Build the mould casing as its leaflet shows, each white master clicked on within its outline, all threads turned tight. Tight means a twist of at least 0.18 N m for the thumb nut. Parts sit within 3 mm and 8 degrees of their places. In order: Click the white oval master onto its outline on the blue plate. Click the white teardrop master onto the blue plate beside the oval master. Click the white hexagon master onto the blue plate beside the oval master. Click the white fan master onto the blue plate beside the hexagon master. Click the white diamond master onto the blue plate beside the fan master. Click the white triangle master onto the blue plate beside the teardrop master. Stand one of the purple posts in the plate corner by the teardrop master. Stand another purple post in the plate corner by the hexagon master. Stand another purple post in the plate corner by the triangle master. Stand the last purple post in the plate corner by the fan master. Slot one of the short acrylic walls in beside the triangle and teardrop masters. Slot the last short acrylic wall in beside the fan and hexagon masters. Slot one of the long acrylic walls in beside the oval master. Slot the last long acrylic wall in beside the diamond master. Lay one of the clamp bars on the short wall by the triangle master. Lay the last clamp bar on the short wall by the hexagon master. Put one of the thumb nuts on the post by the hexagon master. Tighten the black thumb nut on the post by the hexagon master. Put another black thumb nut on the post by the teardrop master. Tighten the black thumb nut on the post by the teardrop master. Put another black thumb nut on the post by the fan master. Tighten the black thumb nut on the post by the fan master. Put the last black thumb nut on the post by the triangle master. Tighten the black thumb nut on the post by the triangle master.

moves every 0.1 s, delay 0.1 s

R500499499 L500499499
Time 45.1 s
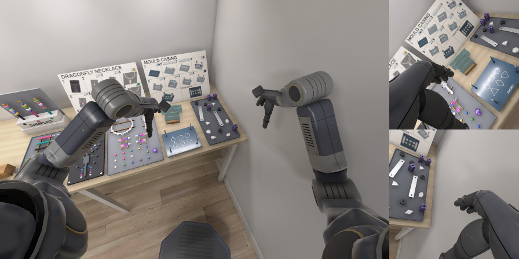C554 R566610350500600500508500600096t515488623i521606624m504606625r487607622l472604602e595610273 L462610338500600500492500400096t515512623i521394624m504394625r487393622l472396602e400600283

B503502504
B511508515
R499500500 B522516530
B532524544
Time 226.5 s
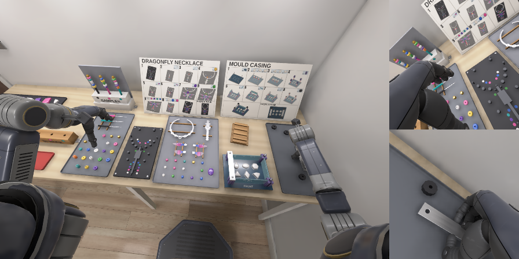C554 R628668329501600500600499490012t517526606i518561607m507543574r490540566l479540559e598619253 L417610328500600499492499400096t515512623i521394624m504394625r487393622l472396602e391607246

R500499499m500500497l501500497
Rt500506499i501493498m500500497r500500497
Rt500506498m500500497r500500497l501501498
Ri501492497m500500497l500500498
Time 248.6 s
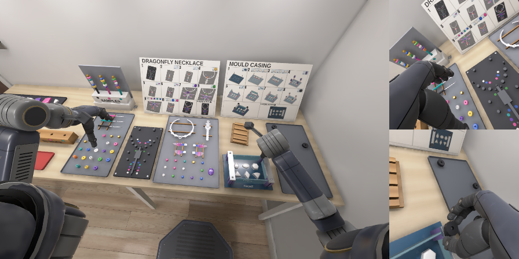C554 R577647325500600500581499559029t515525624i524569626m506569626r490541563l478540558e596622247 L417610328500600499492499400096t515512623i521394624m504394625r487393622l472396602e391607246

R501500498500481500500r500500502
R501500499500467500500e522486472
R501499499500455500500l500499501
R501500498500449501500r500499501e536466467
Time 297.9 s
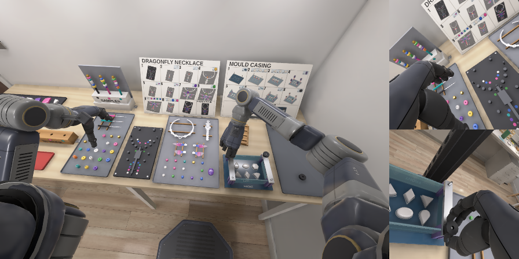C554 R540647328500600500458500409019t515531624i524564626m506565625r490540563l479539557e592591293 L417610328500600499492499400096t515512623i521394624m504394625r487393622l472396602e391607245

R501500498500545500500t501510497r500500497l500500498
R501500498500552500500
R501499499500553501500t501511497i499494498r500500497l500500498e524523456
R500499499500553501500m500495498l500501498
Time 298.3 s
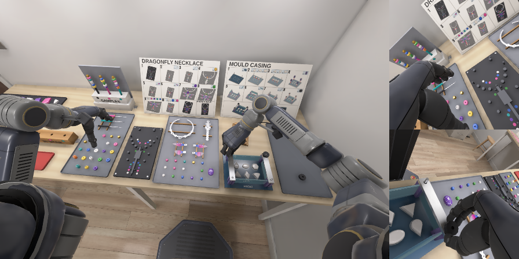C554 R540647327500600500411500455019t514531624i524564626m506565625r490540560l479539555e601598281 L417611328500600499492499400096t515512623i521394624m504394625r487393622l472396602e391607245

R500499499500553500500t502511497r500501497l500501498
R500499499500554500500t502512496i499493498l500501498e507521454
R500500499500554500500t502513496
R500500499499553500500r499501499l500501499
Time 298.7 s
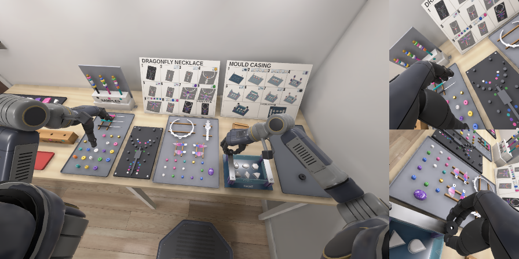C554 R540647327501600500406501534019t515531624i524564625m506565625r490541557l479541552e607607260 L417610328500600499492499400096t515512623i521394624m504394625r487393622l472396602e391607246

R499499499499553501500l500501499
R499499499500553500500r499502499
R499499500500553500500
R499499500500553500500
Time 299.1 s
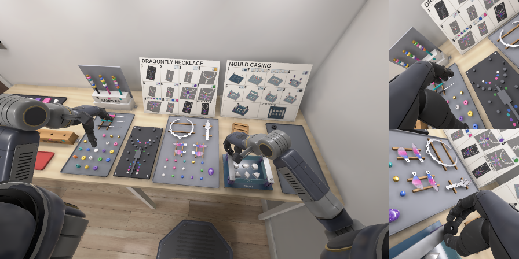C554 R540647327499600499459500591019t514531624i524564625m506564625r490542556l478542551e600619247 L417610328500600499492499400096t515512623i521394624m504394625r487393622l472396602e391607246

R500499500500553499500
R500500500499553499500
R500500500499552499500e472503536
R501500500499551498500
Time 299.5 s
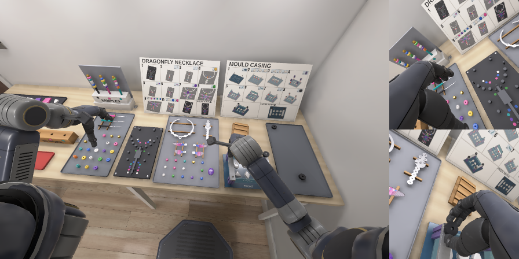C554 R540647328498600500537501593019t514530624i524563625m506564625r490542556l478542551e581629249 L417610328500600499492500400096t515512623i521394624m504394625r487393622l472396602e391607246

R501499500499548498500t503511498i499496499m500497499
R501499499500530499500t501504499i500499500m500499500
Rt500499500i500501500m500501500
R501499499499502499500t500498500i500502500m500502500
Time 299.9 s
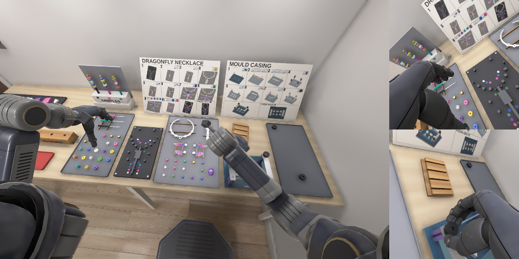C554 R540646327499600501580500559020t513529625i524563625m506565625r490542556l478542551e573628263 L417611328500600499492499400096t515512623i521394624m504394625r487393622l472396602e391607245

Rt500497500i500504500m500504500
hold
Rm500501500
R500500499500496500500t501498500i500501500r500498502l500499501
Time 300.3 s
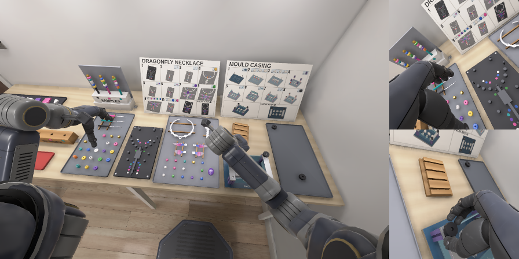C554 R540646328500600500581500559027t513526625i524567625m506568625r490542556l478542551e572627265 L417610328500600499492500400096t515512623i521394624m504394625r487393622l472396602e391607246

R501500498500477501500r500498506l501498505
R502500498500457501500t502499500m500501500r500500505l500499504e518508462
R502500498500449500500m500501500r500500504l501498504
R501499498501449500500l501498503e518502461
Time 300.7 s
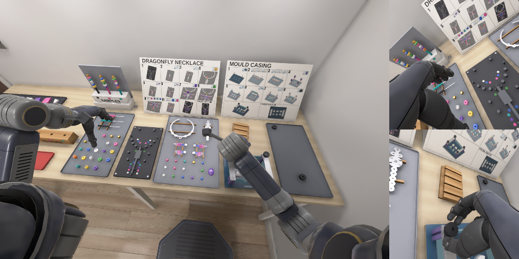C554 R540646328500600499548501587028t514525625i524568625m506568625r490541561l478540555e576629256 L417610328500600499492499400096t515512623i521394624m504394625r487393622l472396602e391607246

R500499499501448500500r500500502l501499503
R500499499501447500500r500500502e537485487
R501500499500447501500i500501500r500500502
R502501499500447501500r500500502l500500501
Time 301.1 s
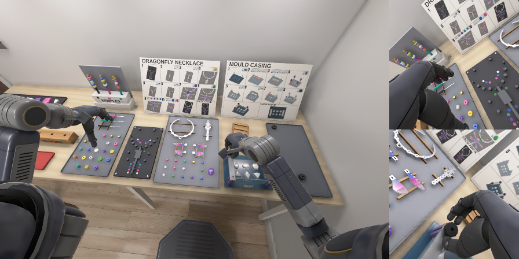C554 R540647328501600500471500596029t515525625i524568625m506569625r490541564l479539558e588627245 L417610328500600499492500400096t515512623i521394624m504394625r487393622l472396602e391607246

R502500499500447501500r500500502l500500501
R502499499500447501500l500500501
R501498500500446501500r500499501
R500498500500446501500
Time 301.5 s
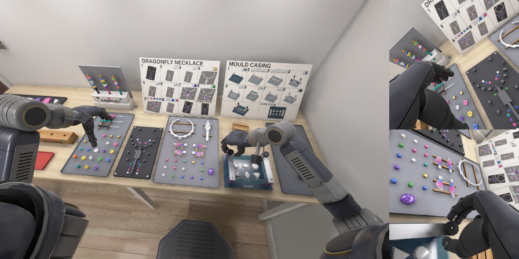C554 R540647327501600500411501545029t515525625i524569625m506569625r490541566l478539559e604613253 L417610328500600500492500400096t515512623i521394624m504394625r487393622l472396602e391607246

R500498500500447501500
R500499500500447501500
R500499500500446500500
R499499500500446500500e478474548
